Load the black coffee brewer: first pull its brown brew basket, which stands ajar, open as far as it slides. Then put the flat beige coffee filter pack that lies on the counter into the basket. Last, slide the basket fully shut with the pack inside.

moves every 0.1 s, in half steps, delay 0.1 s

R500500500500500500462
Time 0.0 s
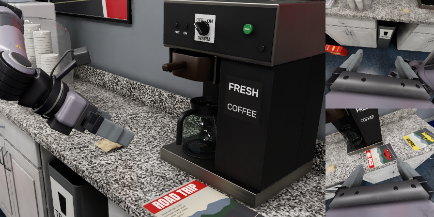C520 R479568404568558544553501415094e411521443 L268569472555567550562508422094e204575397

R505494517
R511484542497498504500
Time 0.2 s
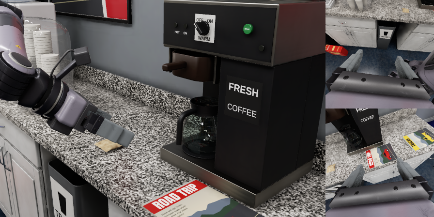C520 R479568404568558544553501415094e411521443 L268569472555567550562508422094e204575397

R518474570495496505500
R525466592493494507500
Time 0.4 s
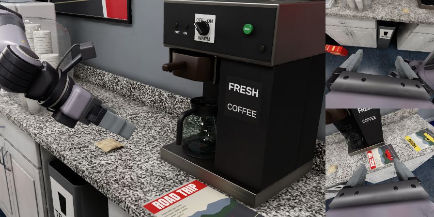C520 R480566410567560544554501416064e409523446 L268569472555567550562508422094e204575397

R527464602495492507500
R529462604495492507500
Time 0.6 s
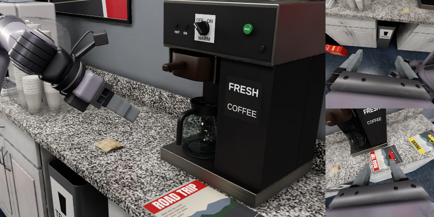C520 R483562420564563543556500417056e406528452 L268569472555567550562508422094e204575397

R527462604495494507500
R527462604495494507500
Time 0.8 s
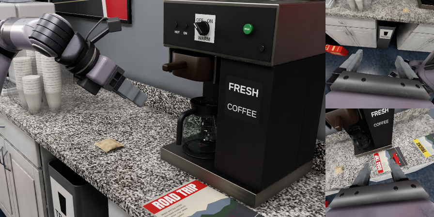C520 R486559431561566544558500419056e403533456 L268569472555567550562508422094e204575397

R527462604495494507500
R527462602495494507500
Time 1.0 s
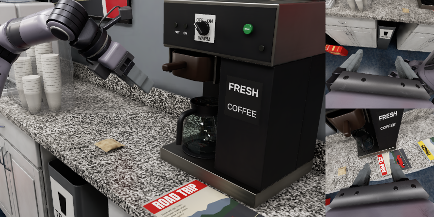C520 R489555442558569543560500420056e402536458 L268569472555567550562508422094e204575397

R527462602495494507500
R529462602495492507500
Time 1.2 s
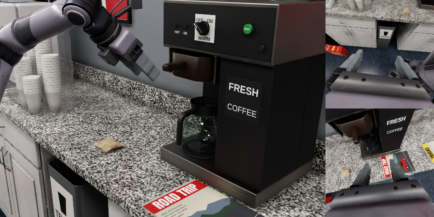C520 R492551453555572543562500421056e402538460 L268569472555567550562508422094e204575397

R527462600495492507500
R527462600495494507500
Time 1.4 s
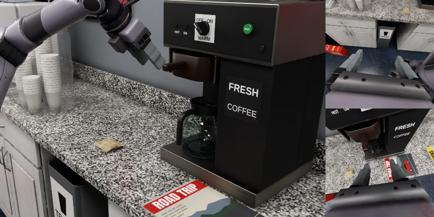C520 R494547464551575542564500423056e405538460 L268569472555567550562508422094e204575397

R524466587495494505500
R519474568497496506500
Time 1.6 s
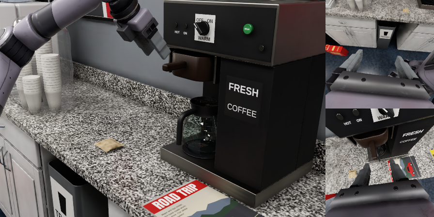C520 R497544474548577541565500424056e409538459 L268569472555567550562508422094e204575397

R513482541
R507492515500498500500
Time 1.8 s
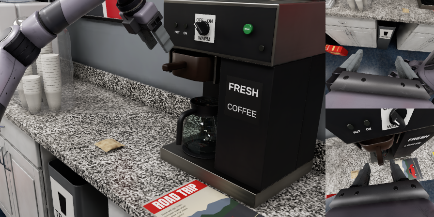C520 R499541481546579540566500425056e413537458 L268569472555567550562508422094e204575397

hold
hold
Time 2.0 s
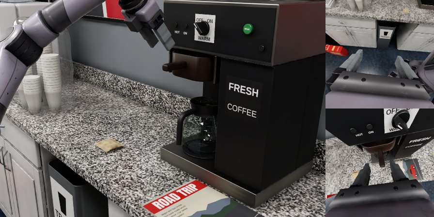C520 R499541482546579541567500426056e414537458 L268569472555567550562508422094e204575397

hold
R502504500
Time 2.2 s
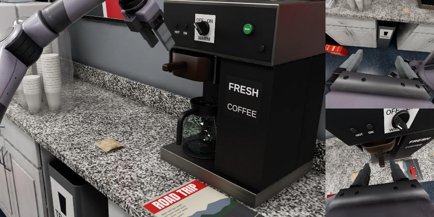C520 R499541482546579541567500426056e414537458 L268569472555567550562508422094e204575397

R509524506
R518548513
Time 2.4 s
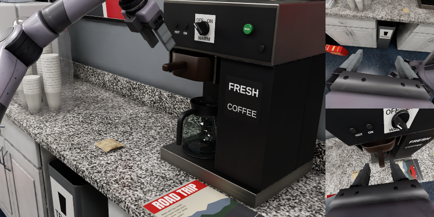C520 R500541482546579541567500426056e414537458 L268569472555567550562508422094e204575397

R529570521
R534578526
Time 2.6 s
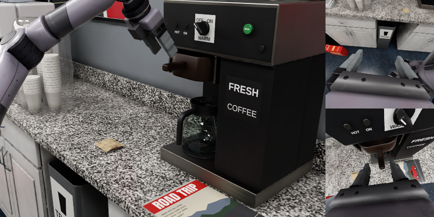C520 R502547483546579541567500426056e415539459 L268569472555567550562508422094e204575397

R530568525
R523546520502498500500
